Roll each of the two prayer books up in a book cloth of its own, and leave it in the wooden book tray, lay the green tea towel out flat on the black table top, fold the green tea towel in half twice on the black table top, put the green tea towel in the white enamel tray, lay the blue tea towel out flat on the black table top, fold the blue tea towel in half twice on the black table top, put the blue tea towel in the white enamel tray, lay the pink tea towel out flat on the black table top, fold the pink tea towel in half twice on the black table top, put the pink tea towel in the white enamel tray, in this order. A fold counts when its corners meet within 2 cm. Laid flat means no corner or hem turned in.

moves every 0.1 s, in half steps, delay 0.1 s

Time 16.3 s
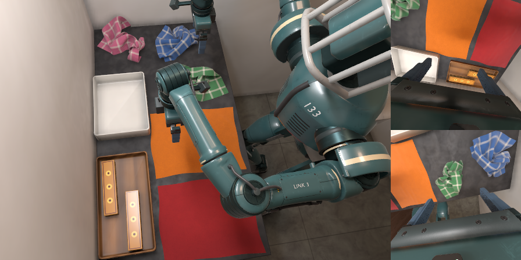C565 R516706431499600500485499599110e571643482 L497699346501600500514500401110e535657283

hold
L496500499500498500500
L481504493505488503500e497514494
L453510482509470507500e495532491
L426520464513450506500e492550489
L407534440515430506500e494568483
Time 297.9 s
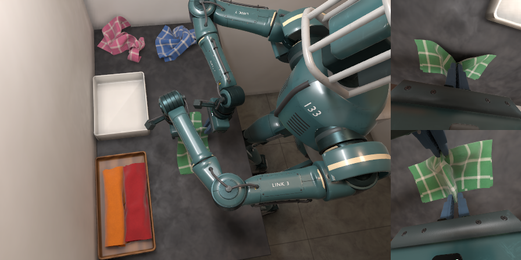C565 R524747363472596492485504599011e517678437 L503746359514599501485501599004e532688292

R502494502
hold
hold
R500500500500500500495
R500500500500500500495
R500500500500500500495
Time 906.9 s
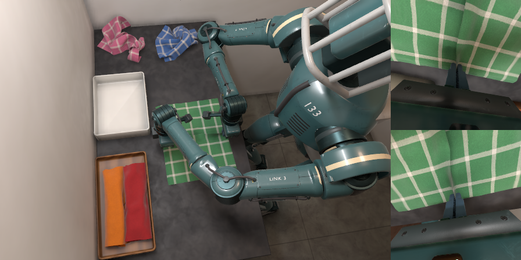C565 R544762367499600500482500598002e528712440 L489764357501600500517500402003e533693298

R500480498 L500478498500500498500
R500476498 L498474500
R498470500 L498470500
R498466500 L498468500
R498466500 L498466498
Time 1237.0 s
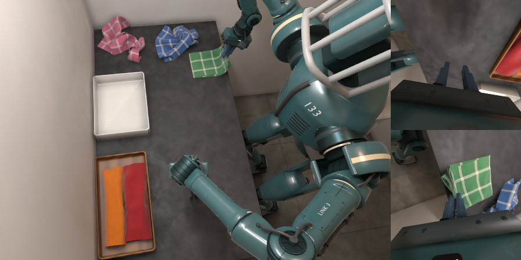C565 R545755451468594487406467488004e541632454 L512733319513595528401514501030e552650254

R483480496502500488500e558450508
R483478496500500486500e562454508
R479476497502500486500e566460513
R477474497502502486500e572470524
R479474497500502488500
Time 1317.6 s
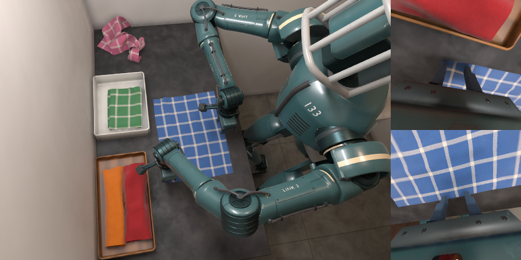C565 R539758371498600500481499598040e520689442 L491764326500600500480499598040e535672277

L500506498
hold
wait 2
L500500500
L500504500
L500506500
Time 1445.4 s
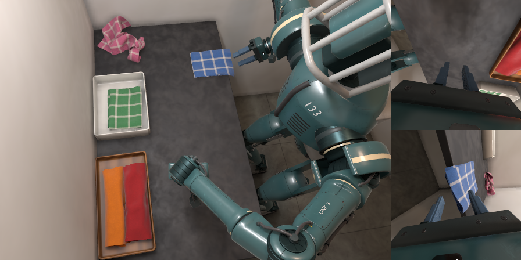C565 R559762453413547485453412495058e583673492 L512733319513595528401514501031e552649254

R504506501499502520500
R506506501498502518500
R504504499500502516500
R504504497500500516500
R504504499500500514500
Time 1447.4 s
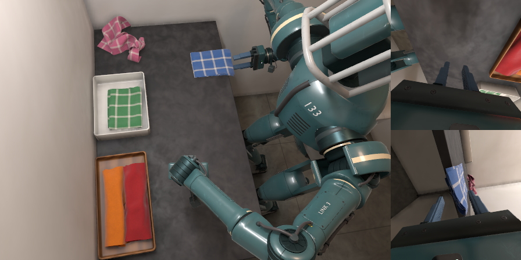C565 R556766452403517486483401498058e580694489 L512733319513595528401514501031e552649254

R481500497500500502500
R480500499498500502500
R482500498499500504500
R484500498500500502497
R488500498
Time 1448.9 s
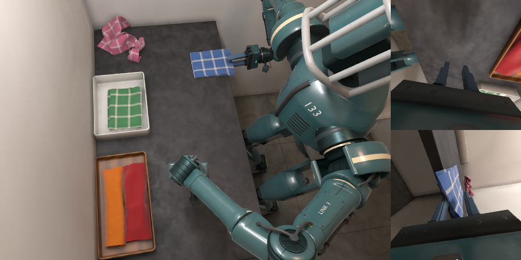C565 R550762451402514486486401498031e580690490 L512733319513595528401514501031e552649254

R502496500500500500494
R502496500
hold
R500498500
R500498500500500500495
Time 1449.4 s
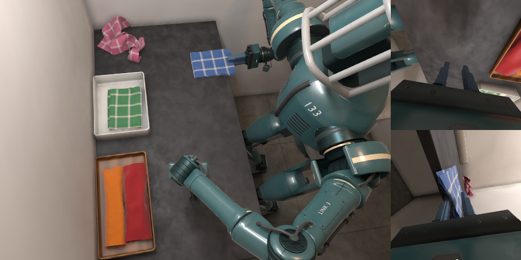C565 R550761451402514486486401498025e580690490 L512733319513595528401514501031e552649254

hold
R502500500500500500494
hold
R500502500500500500486
R498506500
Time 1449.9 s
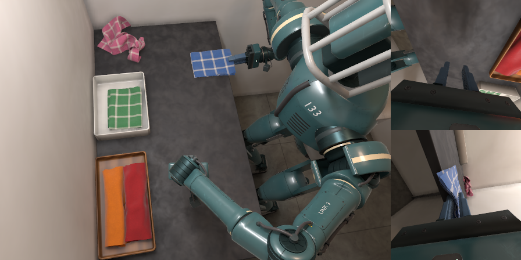C565 R551761451402514486486401498006e580690490 L512733319513595528401514501031e552649254

R498506500
R500504500
R500504500
hold
hold
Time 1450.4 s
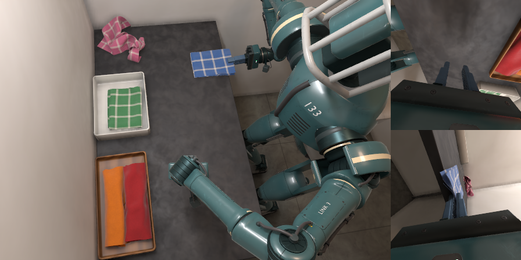C565 R550762451402514486486401498004e580691490 L512733319513595528401514501031e552649254

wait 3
R500498500501500494500
R500496500500500488500
R498494500502500484500
R498494500502498482500
R498494500503498477500
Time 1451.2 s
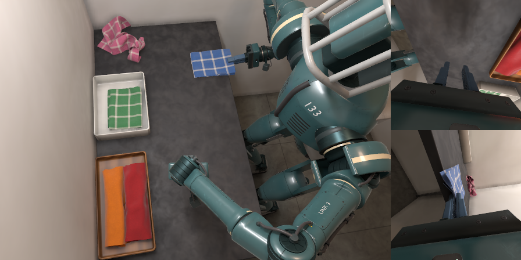C565 R550761451404525486475403497004e581683491 L512733319513595528401514501031e552649254

R498494498503498475500
R498494500503500475500
R498494500503500475500
R498494500502498473500
R498494500502498473500
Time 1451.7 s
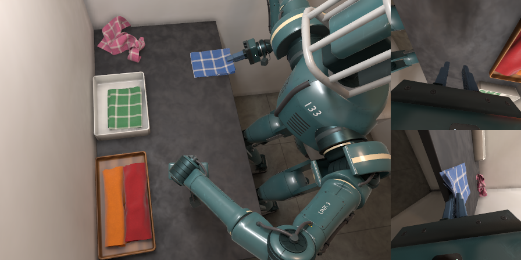C565 R550760451413547486453412494004e584668491 L512733319513595528401514501031e552649254

R496496501503498475500
R496496501503498475500
R498496500501498476500
R498498500500500474500
R498498502500500474500
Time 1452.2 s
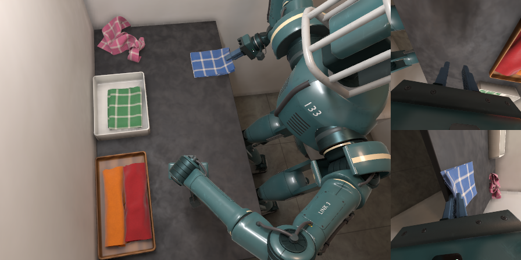C565 R549759451425565485436424492004e587653489 L512733319513595528401514501031e552649254

R498498500500498474500
R498498500500498474500
R496498501500498474500
R496498503500498474500
R496498503501498476500
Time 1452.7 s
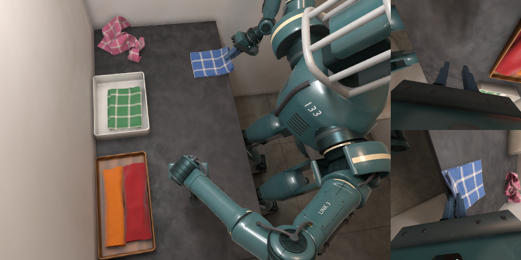C565 R548758451444581485419442490004e587643485 L512733319513595528401514501031e552649254

R496496501501498478500
R496496501501498478500
R494496503501500480500
R494494503502500482500
R492490501502500486500
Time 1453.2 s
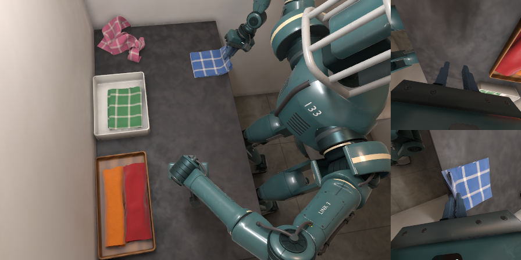C565 R547757452462591485409460489004e578635479 L512733319513595528401514501031e552649254

R488486500502500486500
R484482498502500486500e450464458
R480478499502500486500
R478474499502502488500
R475470497502502488500
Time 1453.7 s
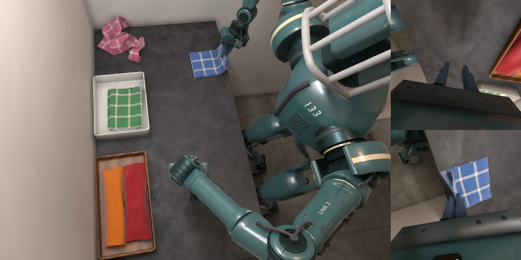C565 R543752451475596487404473488004e567625469 L512733319513595528401514501031e552649254

R475468497502502488500
R475468497503502490500
R478472499503502492500
R479474497501502492500
R483480494499500494500e506488487
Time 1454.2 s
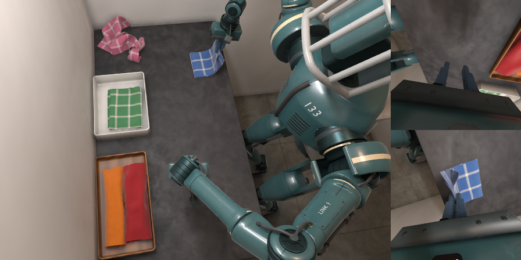C565 R536743450485598490402484489004e563617457 L512733319513595528401514501031e552649254

R488486498499500496500e514494502
R494492503e511500507
R498498502e505500503
Re500502500
hold
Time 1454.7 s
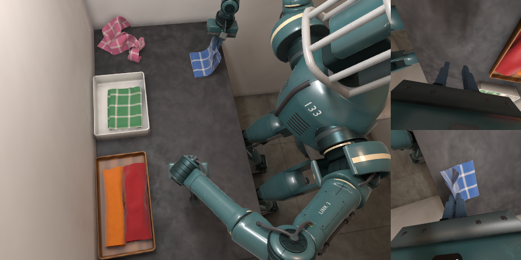C565 R534742450487599490402486489004e565616458 L512733319513595528401514501031e552649254

hold
hold
hold
Re502500502
Re507502507
Re512504513
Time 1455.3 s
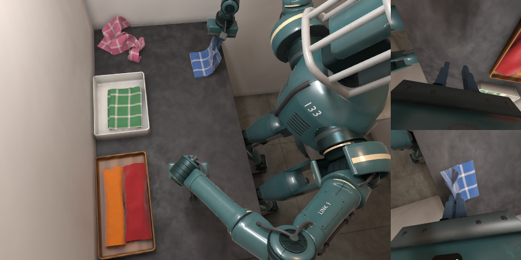C565 R534741450487599490402486489004e566617458 L512733319513595528401514501031e552649254

Re515506518
R500500498e519510522
Re521512523
R500500498500500498500e526516529
Re533520534
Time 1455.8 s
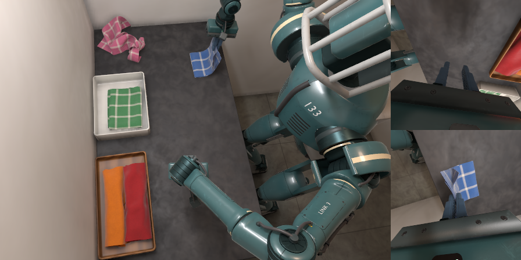C565 R534741450487599491402486489004e572619465 L512733319513595528401514501031e552649254

Re540526539
Re544534544
Re547540546
R500502500e546546544
R500502498e546552542
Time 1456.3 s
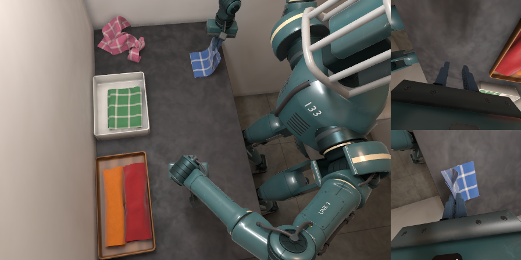C565 R534741450487599491402486490004e584629476 L512733319513595528401514501031e552649254

Re546556540
Re541556535
Re536556529
R500500498e534556526
Re529554522
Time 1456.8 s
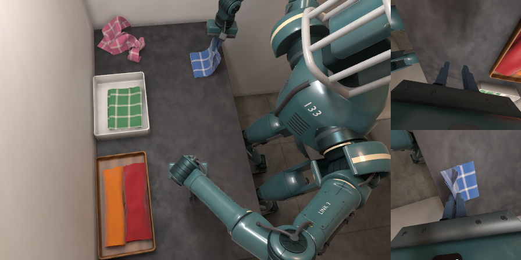C565 R534741450487599491401486490004e595644485 L512733319513595528401514501031e552649254

Re527552519
R500500500500498500500e524550515
Re520550511
Re519548509
R500500498e515546508
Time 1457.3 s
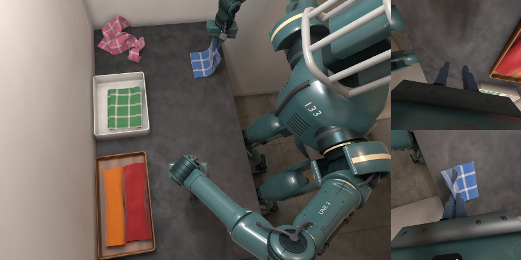C565 R534741450487599491402486489004e601658489 L512733319513595528401514501031e552649254

Re509528505
hold
hold
hold
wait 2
R496494499502502498500
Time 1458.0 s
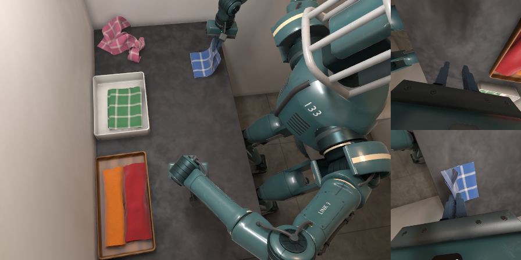C565 R534741450487599491402486489004e602661490 L512733319513595528401514501031e552649254

R492488497
R488484498500502498500
R486482498499504496500
R483478496499506496500
R483476494501506496500
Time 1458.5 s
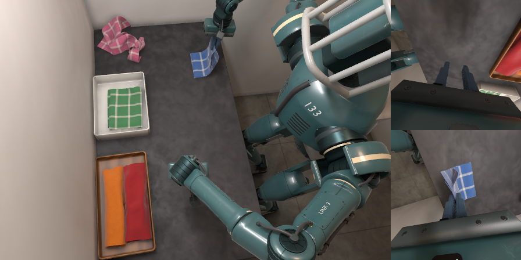C565 R532738449489599491401488492004e599663491 L512733319513595528401514501031e552649254

R481474497501504496500
R479472495499504496500
R479472495499506496500
R479472495501508496500
R477472495501508496500
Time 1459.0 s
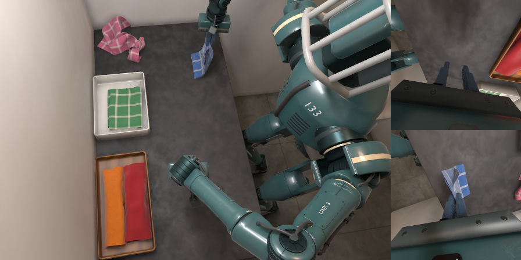C565 R527730448492599492400492497004e593666492 L512733319513595528401514501031e552649254

R475470493501508496500
R475472493501508496500
R477474493501508496500
R477474493500508498500
R475476491500508498500
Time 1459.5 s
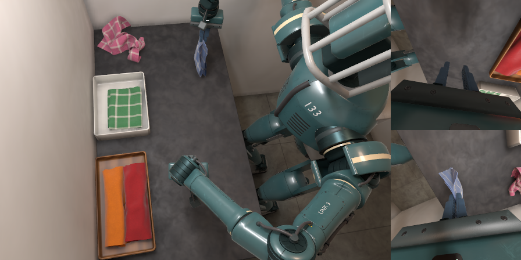C565 R520722446495600494400496505004e584671492 L512733319513595528401514501031e552649254

R475478491502508498500
R475480491502510498500
R477484491500510500500
R476484489500512500500
R476484487500514500500
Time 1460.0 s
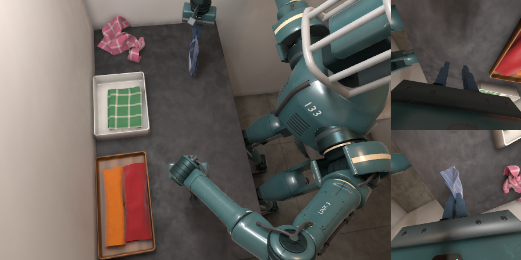C565 R514717443496600494401497513004e574675490 L512733319513595528401514501031e552649254

R474486483500514500500
R473486481500514498500
R475484477500516498500
R474484475500518500500
R472486474500520500500
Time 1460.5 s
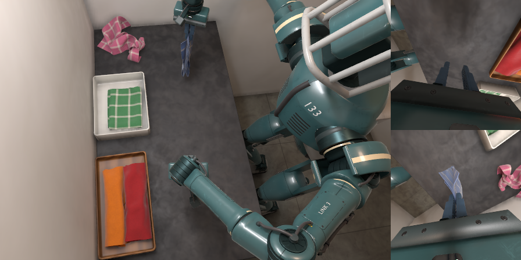C565 R507713438496600494404498528004e563679487 L512733319513595528401514501031e552649254

R472486472500520500500
R472486470500520500500
R474486469500522498500
R474488469500522498500
R471488466500522500500
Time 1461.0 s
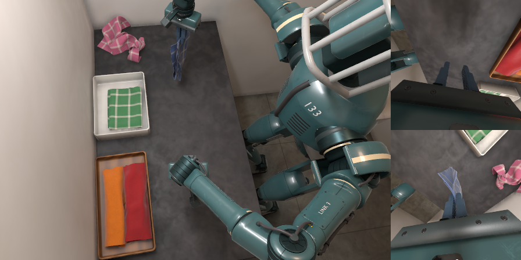C565 R499709430496600495411499546004e551682480 L512733319513595528401514501031e552649254

R471488466500522500500e458496471
R471488466498522500500e462490473
R471490466498522500500e466482476
R471492464500522500500e466482474
R471490464500522500500e466478472
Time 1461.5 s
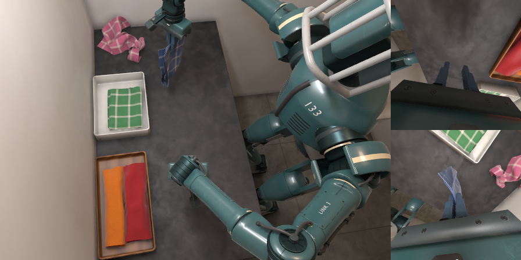C565 R491706421496600495423500563004e540679473 L512733319513595528401514501031e552649254

R473490463500522500500e465482468
R473492463500522500500e468484470
R471494464498520500500e470482472
R471494466498520500500e473486467
R471496466500518500500e473488467
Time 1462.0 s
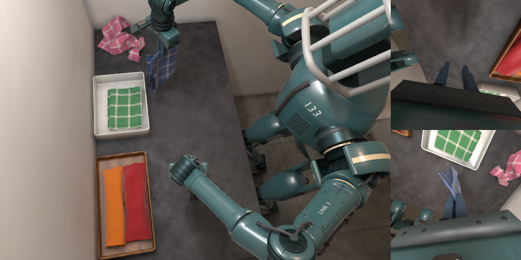C565 R483703410495600495438501579004e532674464 L512733319513595528401514501031e552649254

R471498466500518500500
R469496466500518500500
R469496464500518500500
R467498462500518502500
R464498460500518502500
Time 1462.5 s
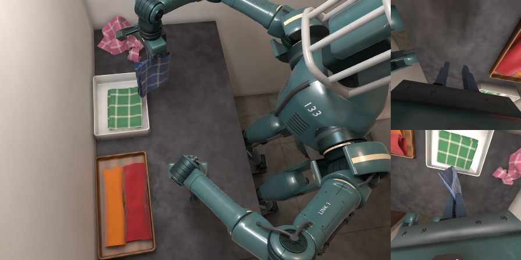C565 R475703401496600496451501587004e525673454 L512733319513595528401514501031e552649254

R464498457500520502500
R463498455500520502500
R464498457501518504500
R464498457499518504500
R464498457499518504500
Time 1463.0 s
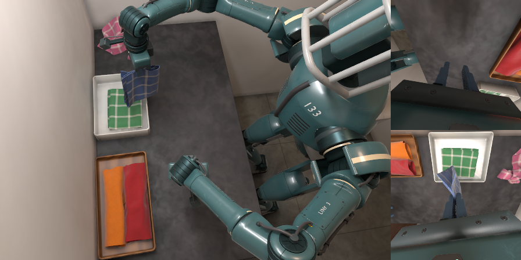C565 R466702389493600497467500594004e518671440 L512733319513595528401514501031e552649254

R466498458501516504500
R468498460501514504500
R471498464498514502500
R473498467498512502500
R478500471500510502500
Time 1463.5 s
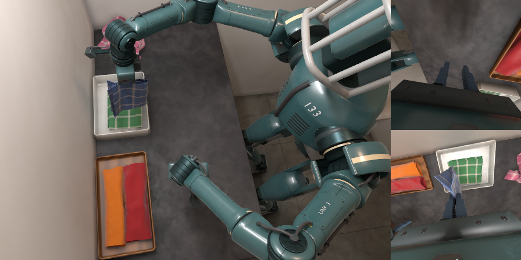C565 R456702377491600497482501598004e515669426 L512733319513595528401514501031e552649254

R485500476500506502500
R489500481500504502500
R492502485
R494506487
R497506492
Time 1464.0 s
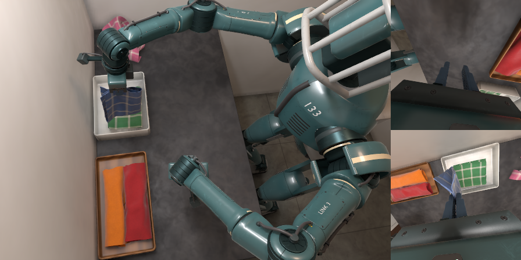C565 R453702373490599498485500599004e514668419 L512733319513595528401514501031e552649254

hold
hold
hold
hold
hold
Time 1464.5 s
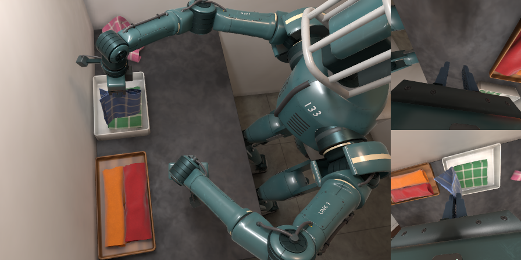C565 R453703372490599498485500599004e514668419 L512733319513595528401514501031e552649254

hold
hold
R499512494
R499524490
R497532490
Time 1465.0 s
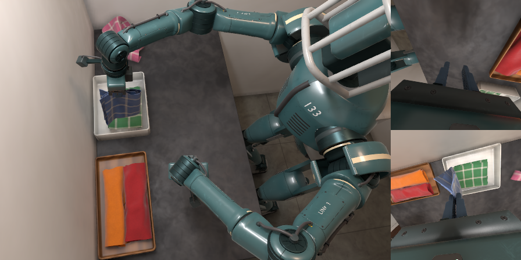C565 R453704371490599498485500599004e514670418 L512733319513595528401514501031e552649254

R497534490
R497536492498500500500e500514502
R499538494e501514506
R499534496
R500530498498500500500
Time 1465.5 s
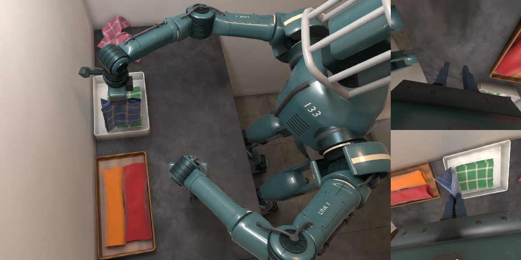C565 R452715369490599497485501599004e514674418 L512733319513595528401514501031e553650254

R500518498
hold
hold
hold
hold
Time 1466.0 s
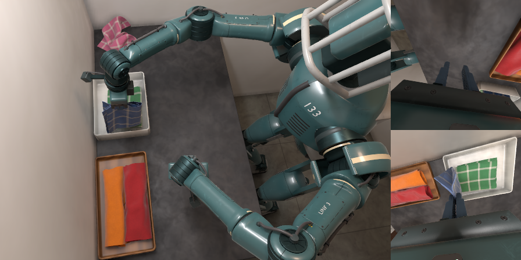C565 R452717369490599496485502599004e514675419 L512733319513595528401514501031e553650254

hold
hold
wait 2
R501506504
R499512506498500498500
R497518508496500499500
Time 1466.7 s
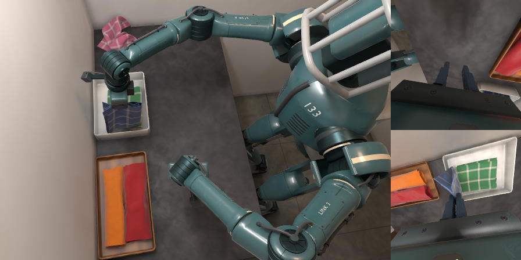C565 R452718369490599496485503599004e514676419 L512733319513595528401514501031e553650254

R499520510496500499500
R500520512496500499500
R498520512494500499500
R498516514492500499500
R498514518492500499500
